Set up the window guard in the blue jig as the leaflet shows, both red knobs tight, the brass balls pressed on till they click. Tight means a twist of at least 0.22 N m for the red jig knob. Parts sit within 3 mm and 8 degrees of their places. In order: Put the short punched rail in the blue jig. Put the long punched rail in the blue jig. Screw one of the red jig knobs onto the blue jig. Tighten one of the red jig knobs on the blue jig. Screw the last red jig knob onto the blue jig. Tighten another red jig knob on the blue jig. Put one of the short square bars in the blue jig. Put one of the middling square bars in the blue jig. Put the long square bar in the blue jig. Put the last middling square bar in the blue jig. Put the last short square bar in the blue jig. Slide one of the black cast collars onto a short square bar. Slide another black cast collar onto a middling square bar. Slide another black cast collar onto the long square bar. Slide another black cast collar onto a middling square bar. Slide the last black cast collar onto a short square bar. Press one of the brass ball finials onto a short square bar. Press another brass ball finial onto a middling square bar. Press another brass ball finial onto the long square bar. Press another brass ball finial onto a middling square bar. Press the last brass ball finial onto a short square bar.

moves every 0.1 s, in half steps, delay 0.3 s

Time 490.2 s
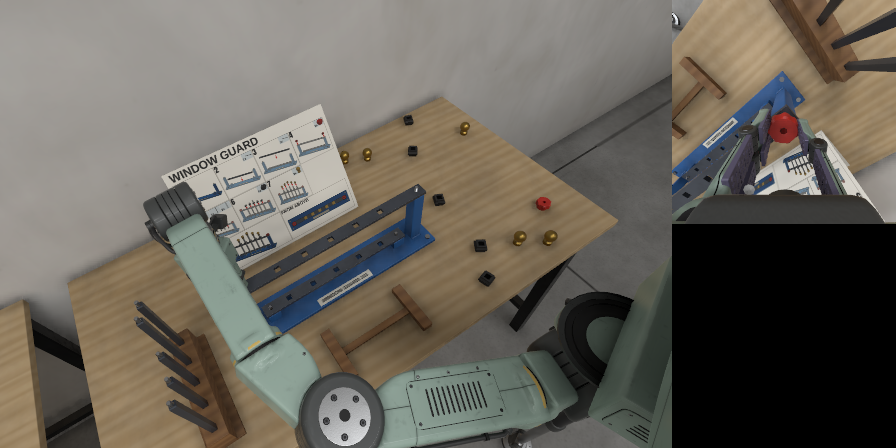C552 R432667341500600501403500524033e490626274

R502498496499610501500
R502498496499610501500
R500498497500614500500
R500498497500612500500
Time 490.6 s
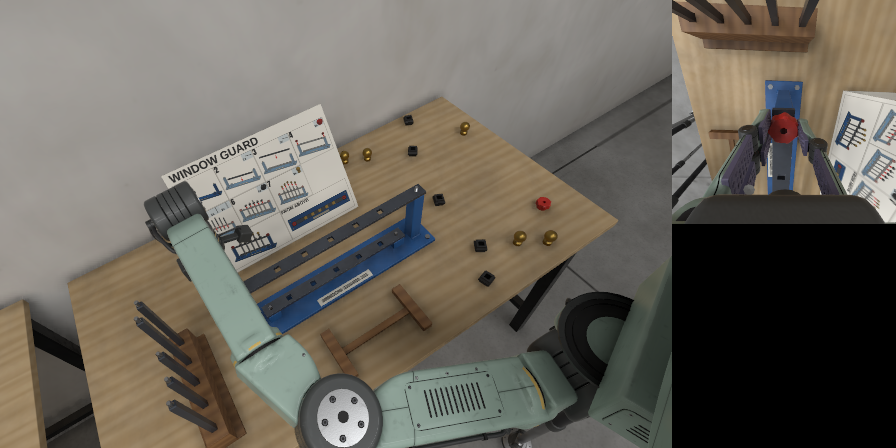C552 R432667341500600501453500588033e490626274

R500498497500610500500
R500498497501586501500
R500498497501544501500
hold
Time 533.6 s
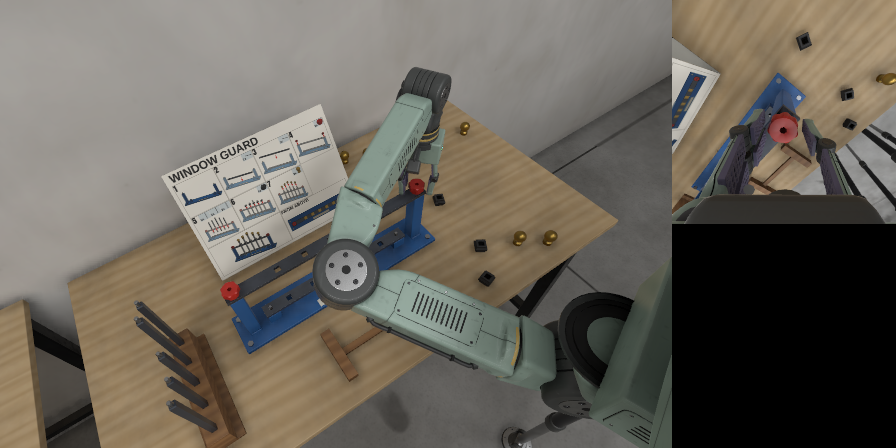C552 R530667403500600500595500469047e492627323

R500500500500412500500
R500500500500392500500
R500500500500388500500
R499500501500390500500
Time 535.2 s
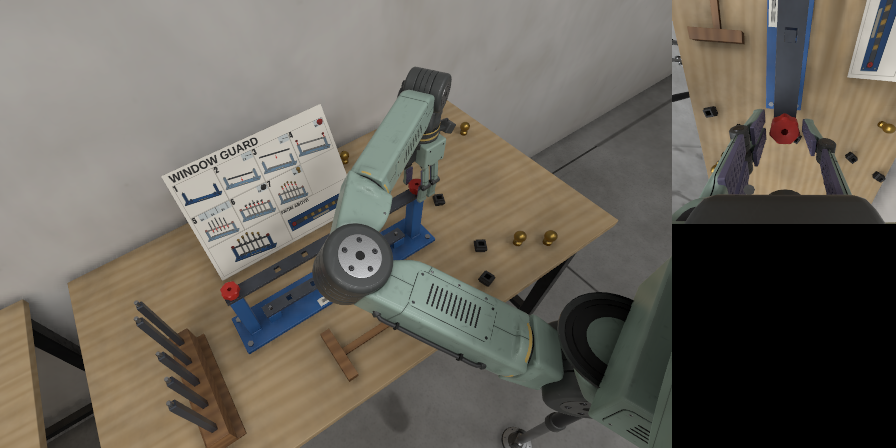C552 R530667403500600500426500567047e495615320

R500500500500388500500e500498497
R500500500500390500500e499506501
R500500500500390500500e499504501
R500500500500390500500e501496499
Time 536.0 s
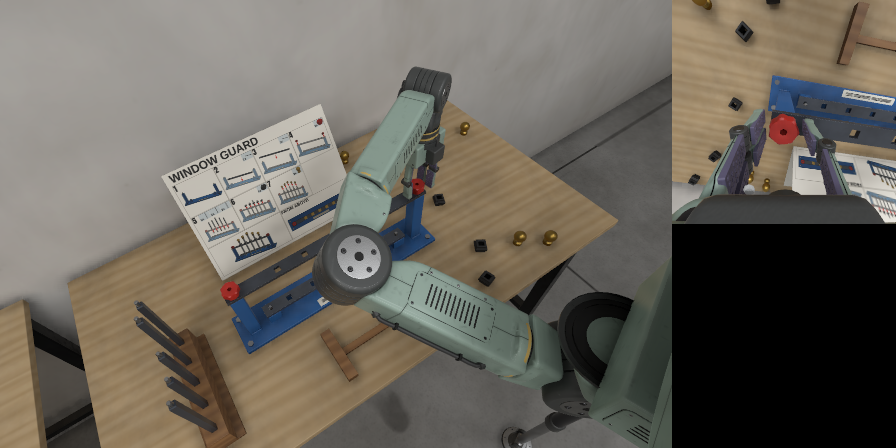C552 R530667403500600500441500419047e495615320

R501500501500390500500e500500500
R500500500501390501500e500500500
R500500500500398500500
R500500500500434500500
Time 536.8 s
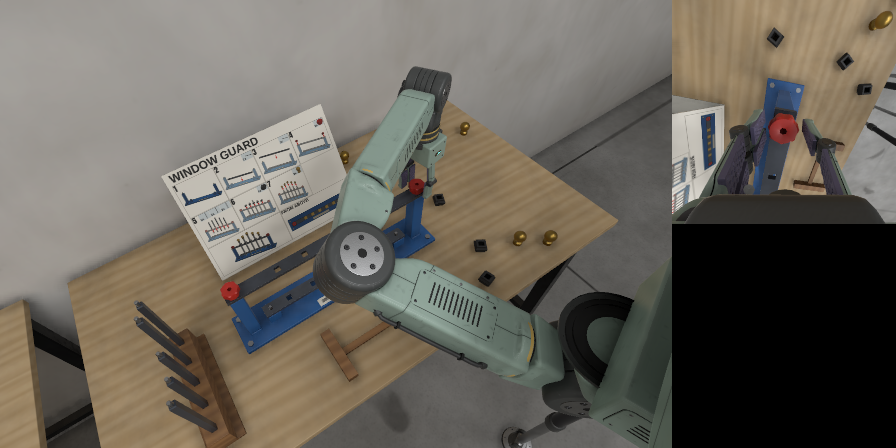C552 R530667403500600500571500429047e496613320

R500500500500500500460
R500500500500500500460
R500500500500500500465
hold
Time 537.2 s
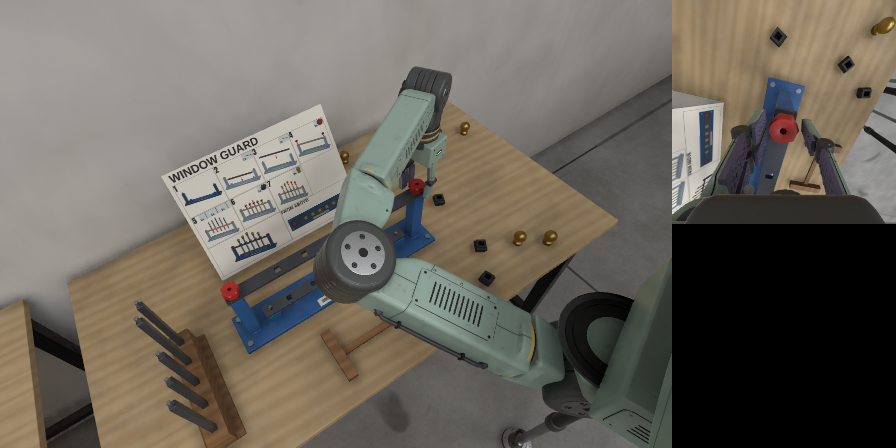C552 R530667403499600500572500430042e496613319

hold
hold
R501500499500508500500
R501500499500546500500
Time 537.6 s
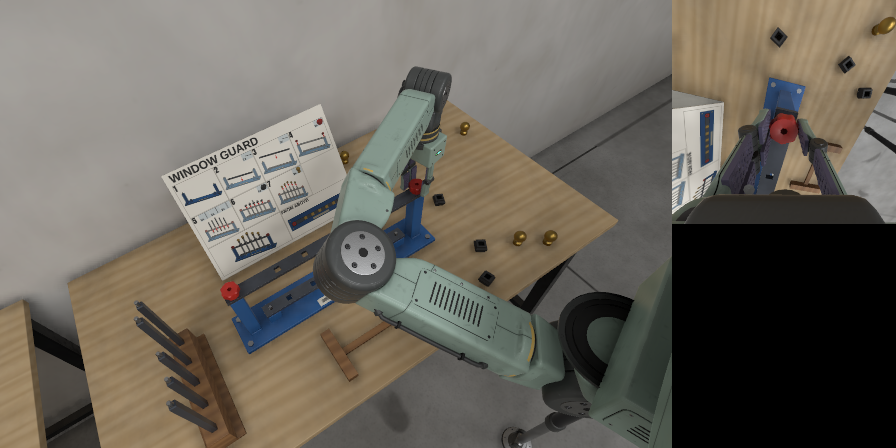C552 R530667403499600500572500430033e496613319

R501500499500588500500
R501500499500610500500e487540509
R501500499500614500500
R501500499500614500500
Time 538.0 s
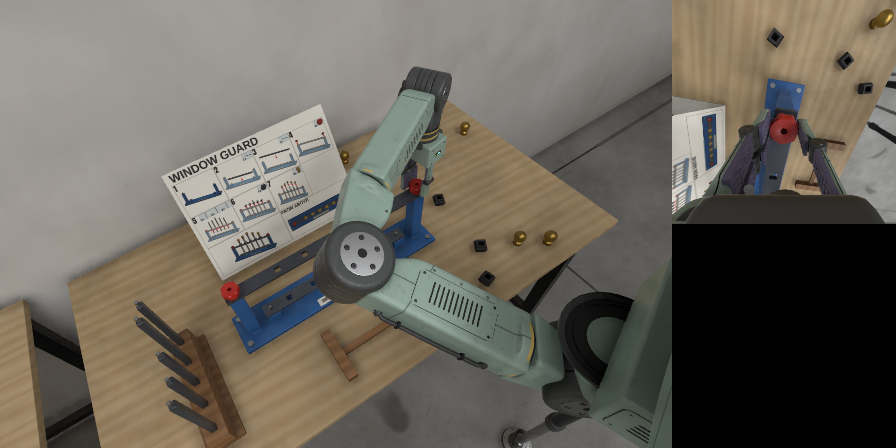C552 R530667403499600500554500416033e495615320

R501500499500614500500
R501500499499612501500
R501500499499612501500e500504503
R501500499499614501500
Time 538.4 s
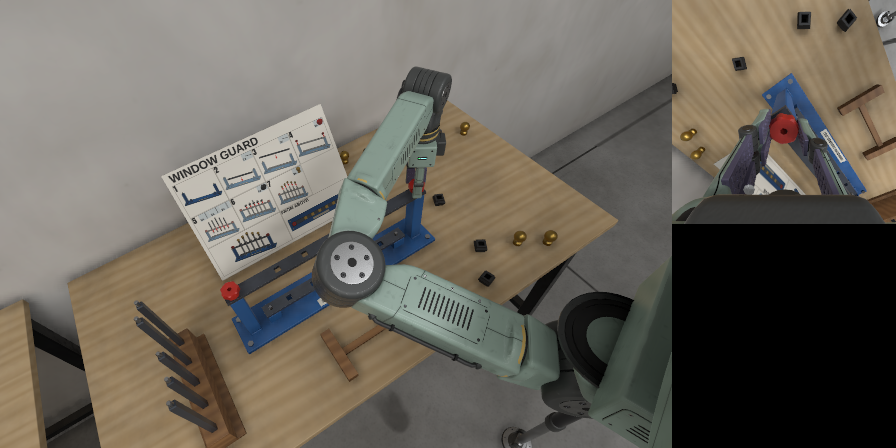C552 R530667403500600500485500401033e493621322

R500500497499612501500e501498501
R500500497499614501500e501494499
R500500497499612501500
R500500497499612501500e501494499
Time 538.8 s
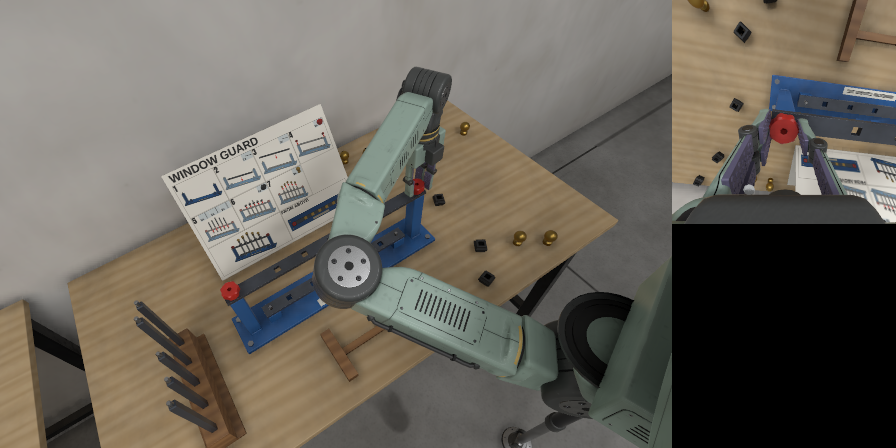C552 R530667403500600501411500454033e492624322

R500500497499616501500
R500500497499612501500e500502503
R500498497499614501500e503490500
R500498497500614503500
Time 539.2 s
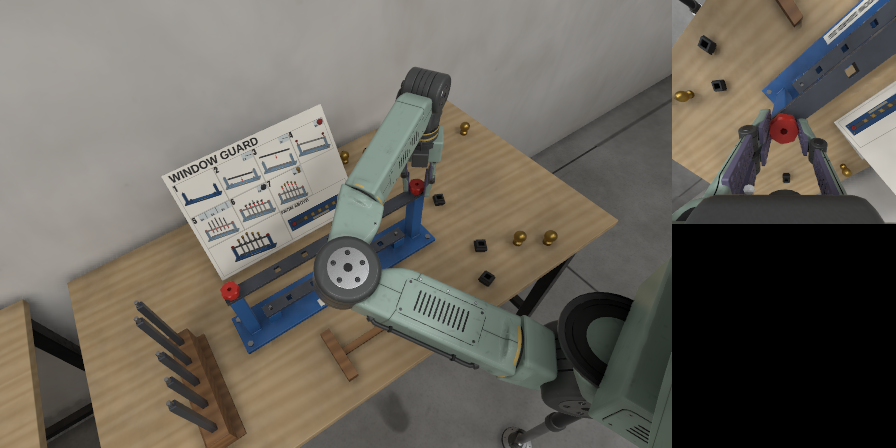C552 R530667403500600501403500525033e493624322

R500498497500610503500e501498501
R500498497500612503500e501492499
R500498497500612503500
R500498497501614501500e500494494
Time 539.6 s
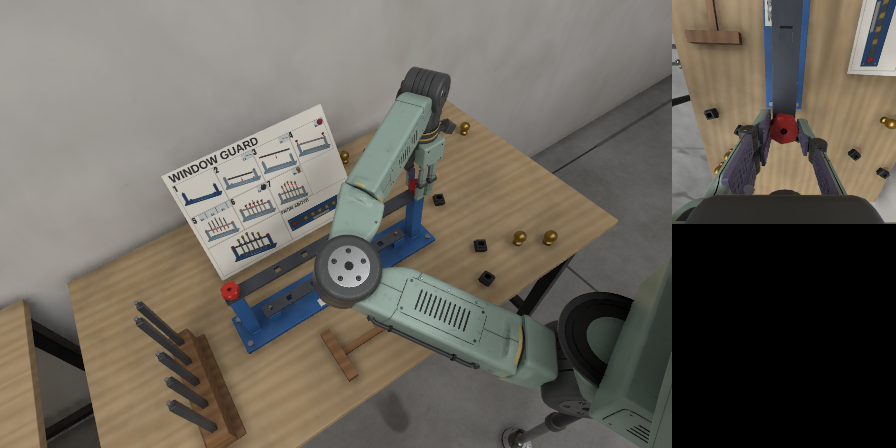C552 R530667403501600500453500588033e492625323

R500498497500612500500e502492496
R500498497500614500500e499502499
R500498497500612500500e500496497
R500498497500612500500
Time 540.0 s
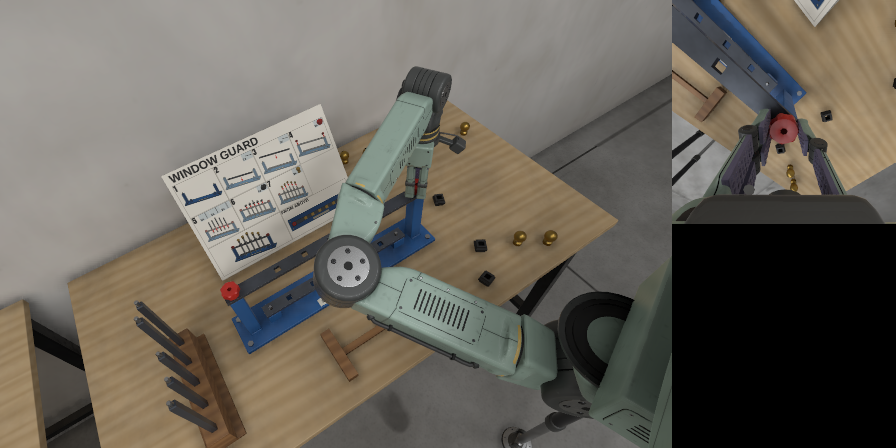C552 R530667403500600500533500594033e493624323

R500498497500612500500
R501498499500612500500
R501498499500604500500
R501498499500566500500
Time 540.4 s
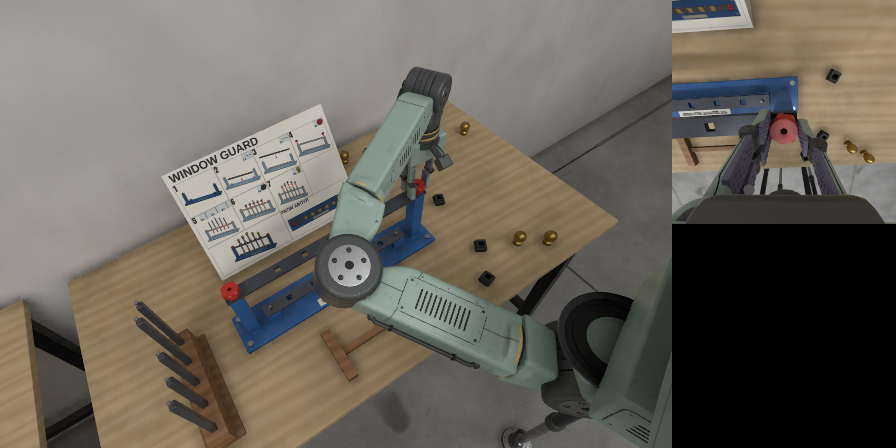C552 R530667403500600500592500539033e493624323

R501498499500524500500
R501498499500506500500
hold
hold
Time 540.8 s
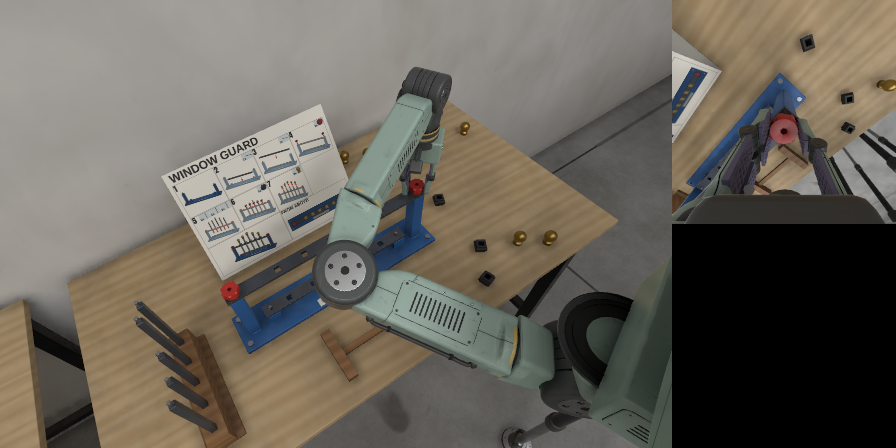C552 R530667403500600500596500471033e492630324

R501498499500500500514
hold
hold
hold
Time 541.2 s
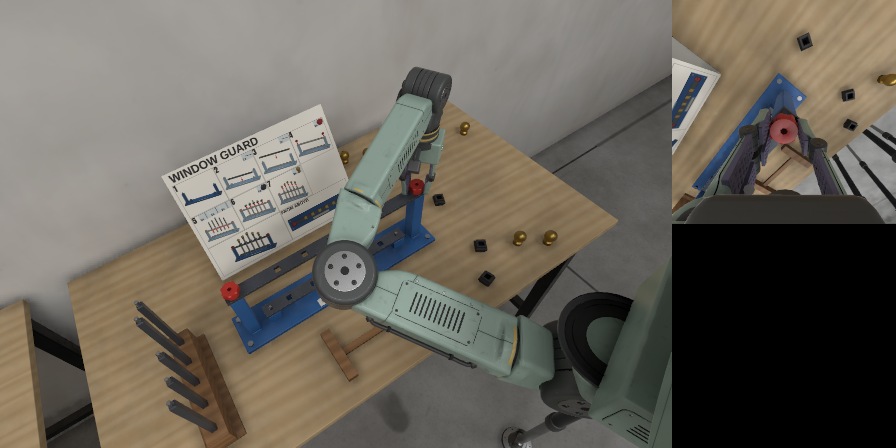C552 R530667403500600500595500469033e492630324

hold
hold
R499500499500494500500
R497500500500458500500
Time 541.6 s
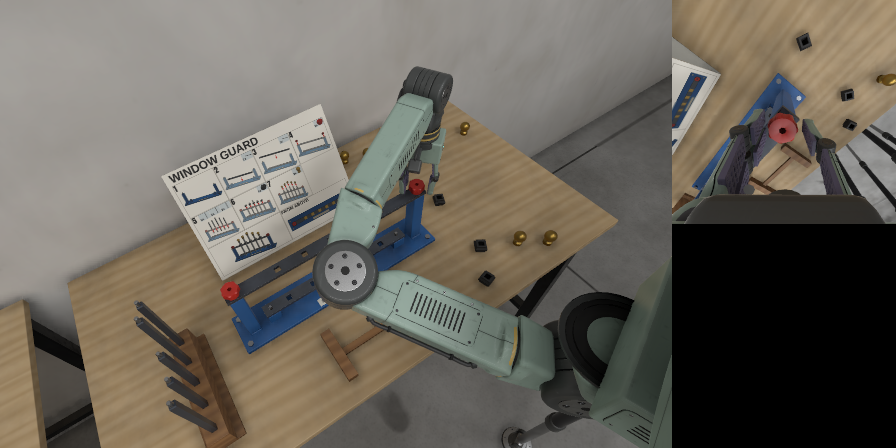C552 R530667403500600500595500469047e492630324

R500500500500420500500
R501500501500402500500
R500498500500402500500e505468487
R500500500500398500500
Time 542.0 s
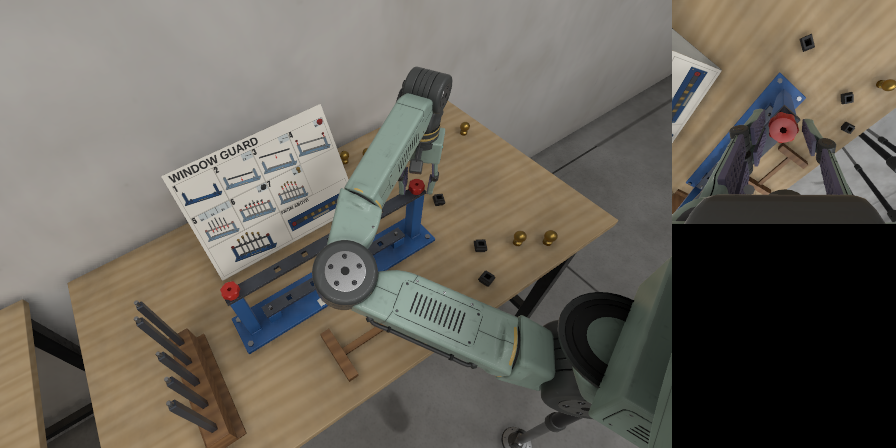C552 R530667403500600500598500481047e492629324

R500500500501400499500
R500500500501398499500
R500500500500400500500
R500498500500400500500
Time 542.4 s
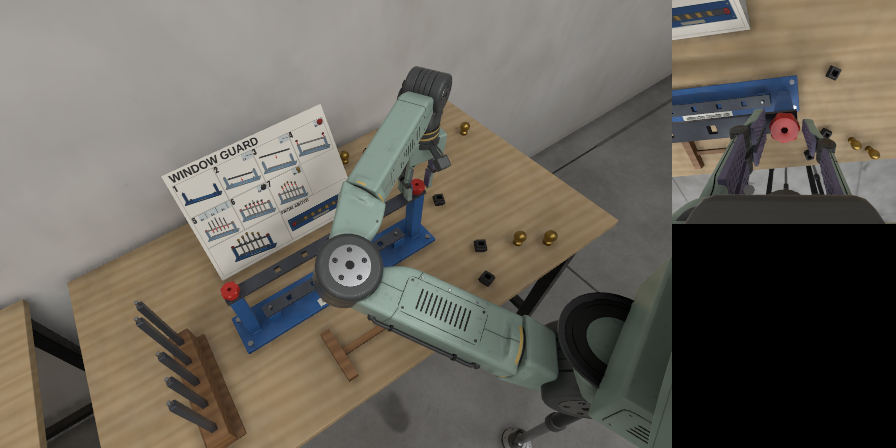C552 R530667403499600500580501560047e493621322

R500498500500400500500
R500500500500398500500e500496497
R500500500501400499500
R500502500501402499500e497508500
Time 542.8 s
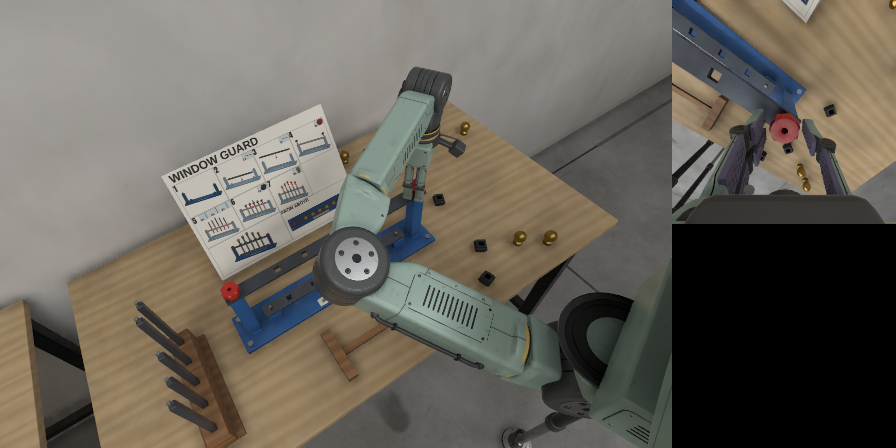C552 R530667403500600500527500596047e495616320

R500500500500402500500e499502499
R501500501500400500500e503494500
R500498500500400500500e500502503
R500500500500398500500
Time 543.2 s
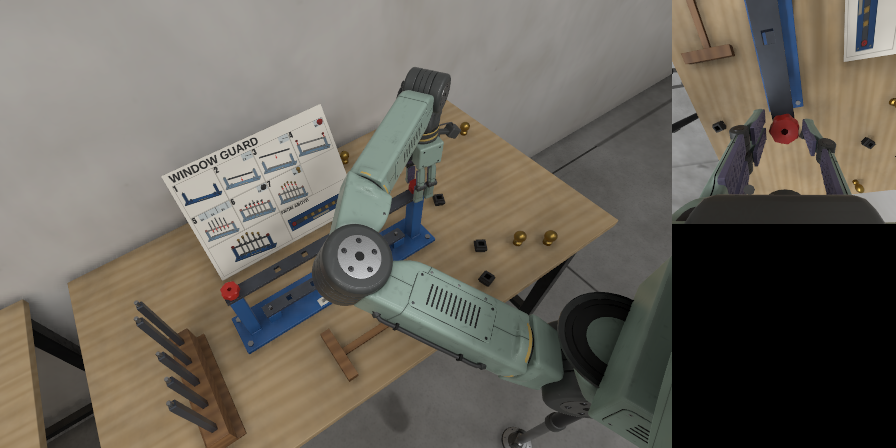C552 R530667403500600500453500588047e495615320

R500500500500406500500e497508503
R500500500500442500500
R500500500500478500500e496514504
hold
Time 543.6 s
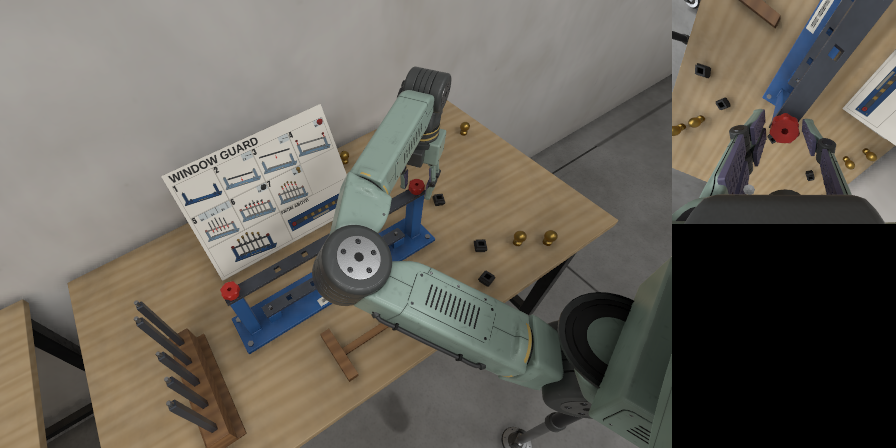C552 R530667403500600500403500524047e495615320

R500500500500502500460
R500500500500502500460
R500500500500500500460
R500500500500500500460
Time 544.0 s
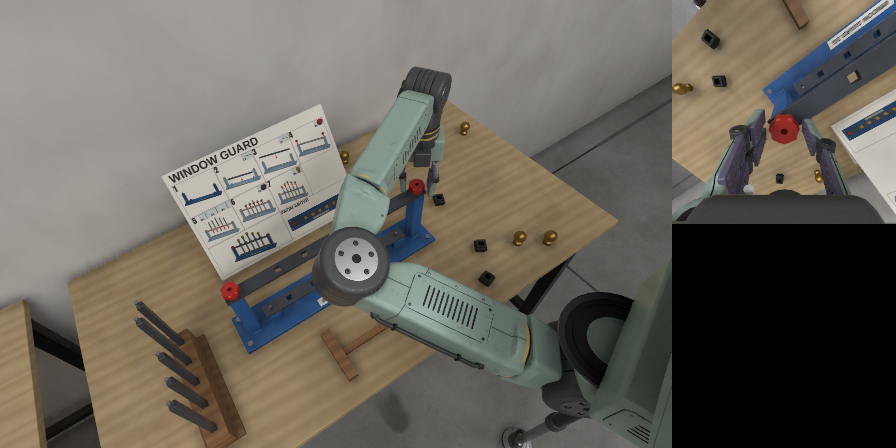C552 R530667403500600500400500506047e494617320

hold
R501500499500500500500
R501500499500506500500
R501500499500540500500
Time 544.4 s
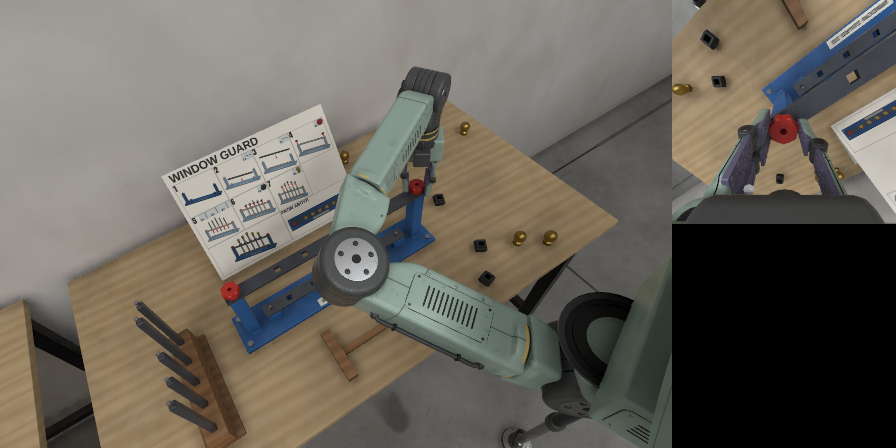C552 R530667403500600500400500507034e494617320

R503500500500578500500
R503500500500596500500
R503500500500600500500
R501500499500602500500
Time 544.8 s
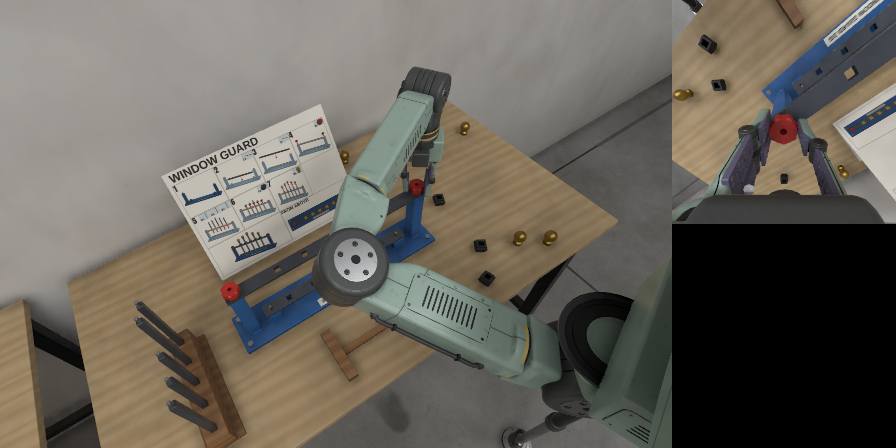C552 R530667403500600500404500527033e494620321

R501500499500600500500e500508506
R503500497500600500500e501494499
R503500497500600500500
R503500497499602501500e500500500
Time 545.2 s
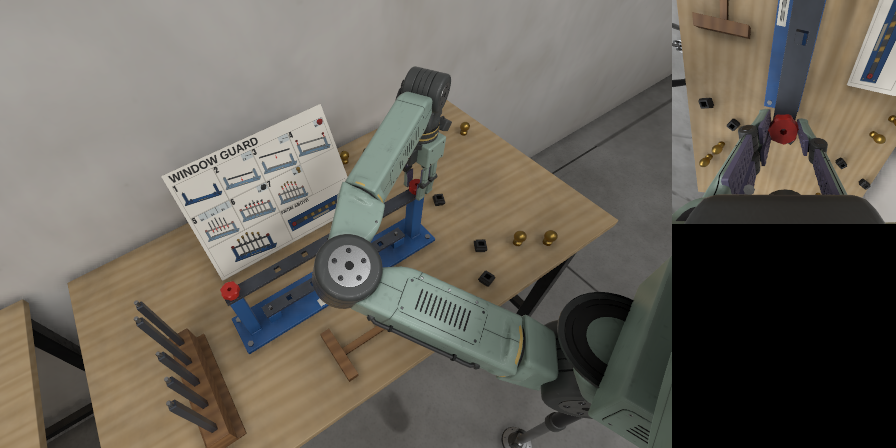C552 R530667403500600500439500579033e493624322

R503500497499600501500e501492499
R503500497500600500500
R503500497499600499500e500500500
R502500496499600499500e502492496
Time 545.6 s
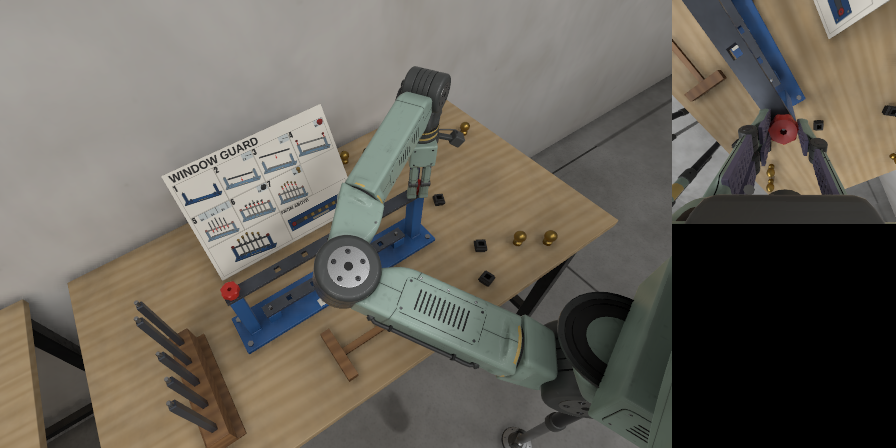C552 R530667403499600500517500599033e493623322

R502500496499594501500
R502500496499560501500
R500500497499526499500
hold
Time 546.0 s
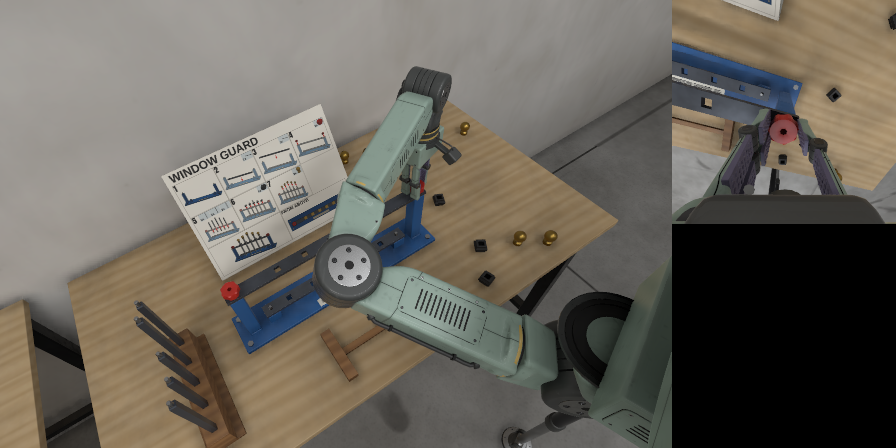C552 R530667403500600500578500563033e493624322

hold
R499500499500528500500
R499500499500552500500e503484494
R499500501500542500500
